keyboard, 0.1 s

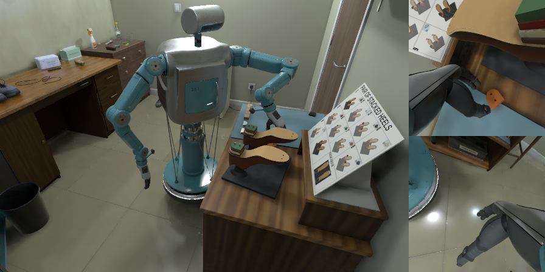R -375 1051 1094, -34 86 38, 42 50 -76, 96, tips 15 -12 123, 21 106 124, 4 106 125. L 367 663 1021, 7 98 21, -70 -11 71, 53, tips 15 -13 125, 24 -81 126, 6 -81 126. Base. Camera 1476, 0 55 83, 100 -1 0

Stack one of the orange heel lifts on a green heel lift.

L> a1 f10
